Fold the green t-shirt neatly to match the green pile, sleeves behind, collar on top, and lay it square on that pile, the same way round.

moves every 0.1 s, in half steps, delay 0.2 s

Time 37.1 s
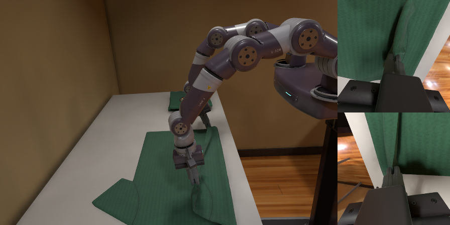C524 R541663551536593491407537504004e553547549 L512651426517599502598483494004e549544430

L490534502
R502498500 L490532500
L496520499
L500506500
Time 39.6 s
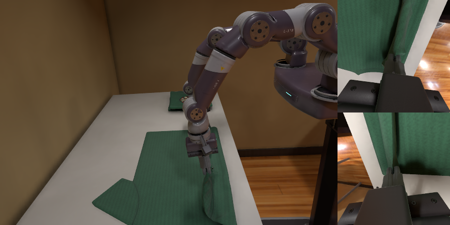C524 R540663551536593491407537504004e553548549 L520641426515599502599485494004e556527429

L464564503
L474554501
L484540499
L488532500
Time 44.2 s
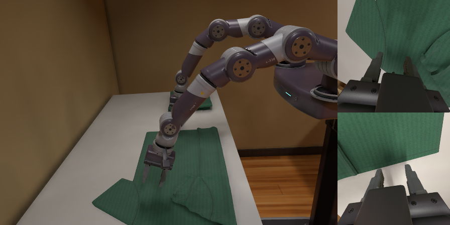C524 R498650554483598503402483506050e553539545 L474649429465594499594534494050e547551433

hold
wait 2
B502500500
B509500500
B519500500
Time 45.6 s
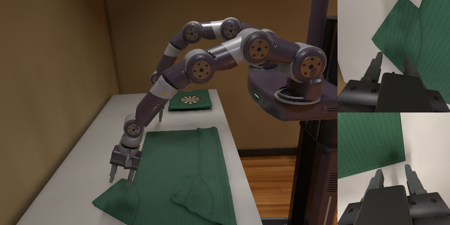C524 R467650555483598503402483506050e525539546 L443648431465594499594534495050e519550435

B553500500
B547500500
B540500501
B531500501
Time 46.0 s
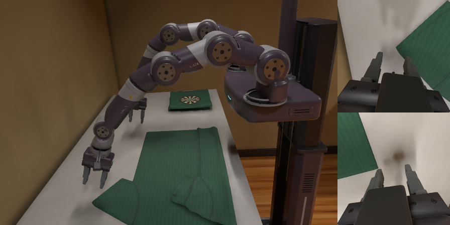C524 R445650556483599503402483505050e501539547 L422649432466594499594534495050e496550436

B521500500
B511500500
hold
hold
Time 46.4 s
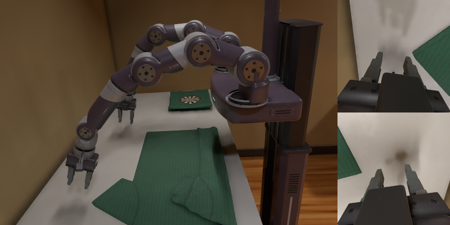C524 R431650557483599503402483505050e487538548 L408649432466594498594534495050e482550436

hold
hold
hold
hold
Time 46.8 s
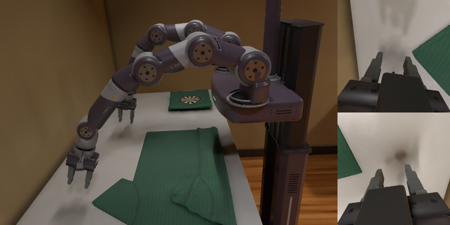C524 R432650557483598503402482505050e486539548 L408648432465594498594534495050e481550436

hold
hold
R518502498500500498500 L512502500501500496500
R534510497499500496497 L522510498500500490497
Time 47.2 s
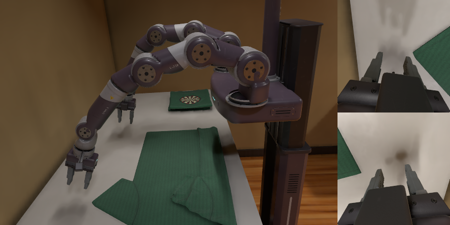C524 R431650557483598503402483505050e486539548 L408649432466594498594534495050e481550436

R549516499499500494500 L530516498499500486500
R556518497498500492500 L534518497501500484500
R563518498498500490500 L538518499501500484500
R565520497498500490497 L540520496500502482500
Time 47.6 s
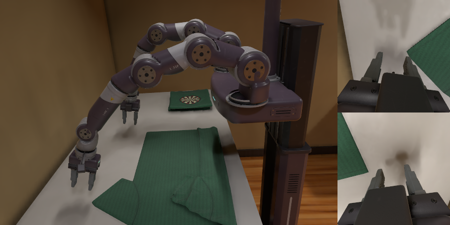C524 R438653556486599502401486505047e487538548 L412651432473596499596527495050e481551436

R567522497500500490500 L542522498500502480500
R566522495500500490500 L540522496502500481497
R564520495498500490500 L538520497500500482500
R558518497498500490500 L536518497501500484500
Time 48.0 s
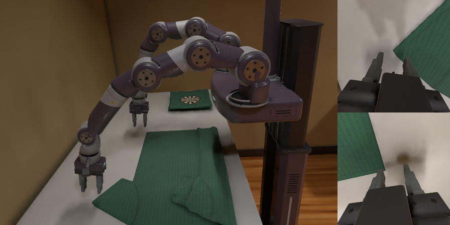C524 R452657556493600501400493505044e488537549 L420656431486599499599514494044e481553436

R551514498498500492500 L533514500501500485500
R541510500499500494497 L526510499500500488500
R526506499 L516506499
hold
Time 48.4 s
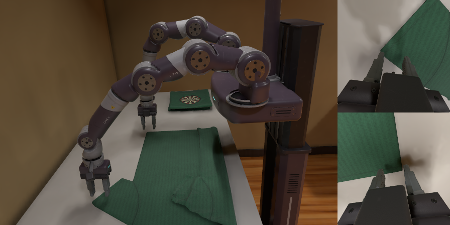C524 R463661555499600500400499505044e489537550 L427660431498600500600502494044e480556435

hold
hold
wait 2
R502504502 L502504500
R502512502 L502510500
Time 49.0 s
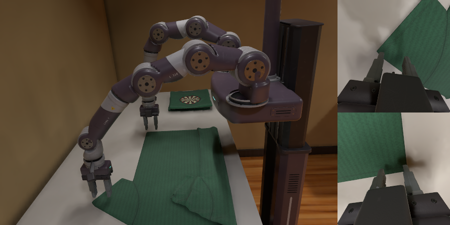C524 R465662555500600500400500505041e489537550 L428661431500600500600500494044e480557435

R500516502 L500516500
R500518502 L500518502
R502520502 L502520502
R502520500 L500518500
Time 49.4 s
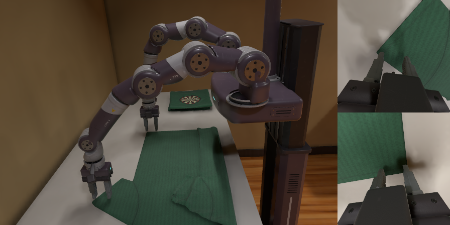C524 R465663555500600500400500505041e489540550 L428662431499600500600501494044e480560435

R502516500 L502516500
R502512502 L502514500
R502506502
R502502500 L502500502500500500497
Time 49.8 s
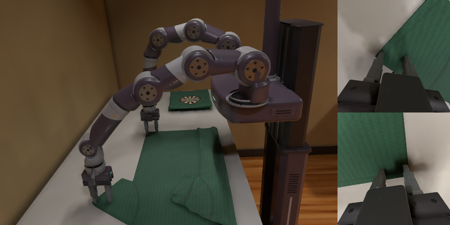C524 R465668555500600500400500505041e488544551 L427667431500600500600500494044e480565435

hold
hold
hold
hold
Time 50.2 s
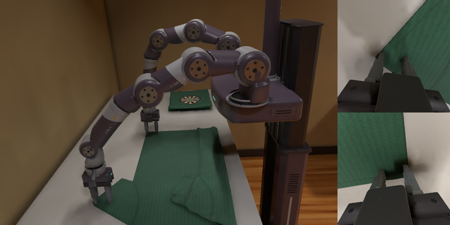C524 R465669555500600500400500505041e488545551 L427668431500600500600500494041e480566435

R502500500 L502500500
R502502500500500500496 L502502500500500500497
R504502499 L504502499
R506500499500500500495 L506502499500500500496
R506500501 L508502500
R506500501500500500496 L510502500500500500495
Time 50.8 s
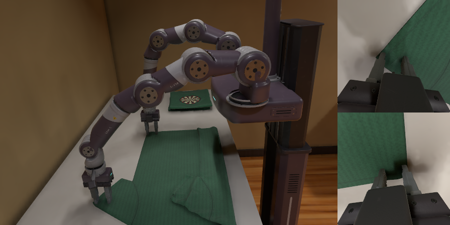C524 R465670555500600500400500505034e488545551 L427668431500600500600500494034e480566435

R508500500
R508500498500500500495 L510502498500500500496
R508500498 L510502500
R506502499500500500496 L510502500502500500496
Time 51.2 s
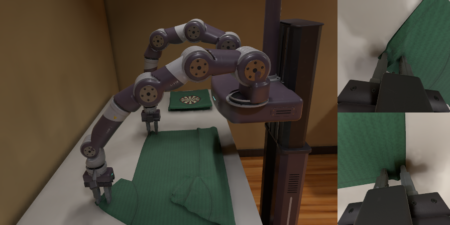C524 R466669555500600500400500505024e488545551 L428668431499600500600501494025e480565435

R506500501 L510502500
R508500500500500500496 L508502500500500498496
L508502500
R508500498500502500495 L510502500500500500495
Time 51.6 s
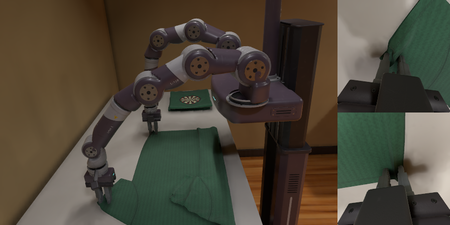C524 R467669555500600500400500505017e488544551 L430668431499600500600501494017e481564435

R508500498 L510502500
R508502498500500500497 L510502500500500500497
R506502501 L510502500
R508500500500500500497 L510502500500500498497
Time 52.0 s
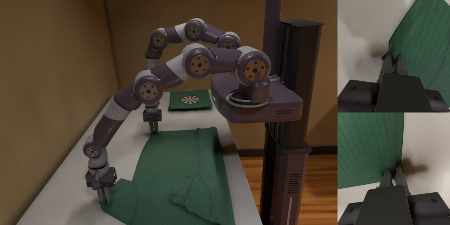C524 R468669555500600500400500506012e488544551 L430668431499600500600501494013e481563435

R508500500
R506502499 L508502500
hold
hold
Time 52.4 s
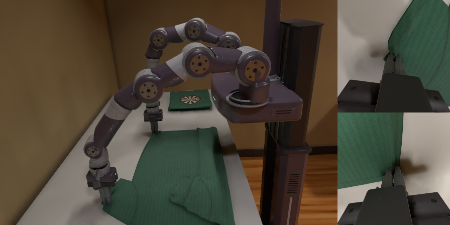C524 R469669555500600500400500506007e489544551 L431668431500600500600500494005e481562435

L506502499500500500496
R504500501
hold
R504502499
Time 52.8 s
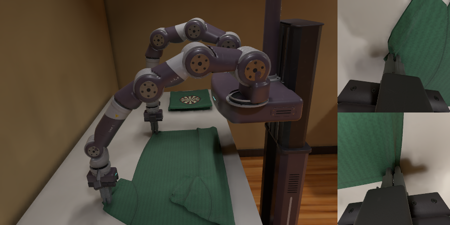C524 R469669555500600500400500506007e489544551 L432668431500600500600500494004e481562435

hold
R504500499
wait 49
R504494499500500502500 L508486500
R506488499 L512472500
R508484500501500504500 L514458499500500502500
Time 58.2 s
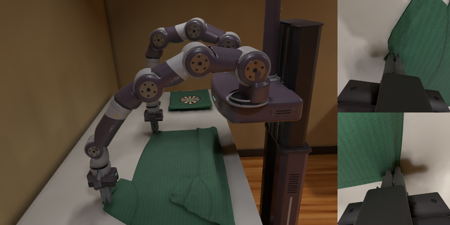C524 R470669555500600500400500506007e489544551 L432668431500600500600500494004e481562435

R506482501501500506500 L518454500
R508480500 L520452500500500502500
R508478498501500504500 L524452499
R510478500501500506500 L528450499500498502500
